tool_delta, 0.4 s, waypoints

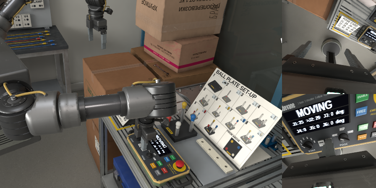R 62 811 865, 0 100 0, 43 0 -90, 0. L -181 485 1218, 0 100 0, 61 0 -80, 110. Base. Camera 862, 3 53 85, 100 -6 0

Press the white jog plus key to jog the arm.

R500500496500500500501 L501500500 B500500500
